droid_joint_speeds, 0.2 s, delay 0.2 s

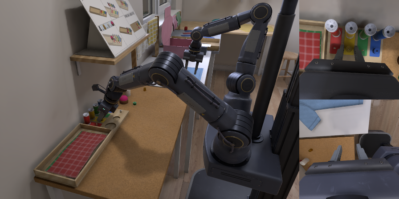R joints -31 -6 -38 115 -25 64 87, 344 -323 892, 9 0 -100, -99 -9 -9, 46. L joints -2 47 9 79 -53 38 -135, 668 167 794, 49 4 -87, 9 -100 0, 31. Torso joints 363. Base. Camera 104 907 1405, 33 -80 -50, -93 -37 -1

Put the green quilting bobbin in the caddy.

[0.00, 0.00, 0.00, 0.00, 0.00, 0.00, 0.00, 0.59, -0.08, -0.22, 0.04, 0.16, 0.04, 0.12, 0.04, 0.72, 0.000, 0.000, 0.000, 0.00]
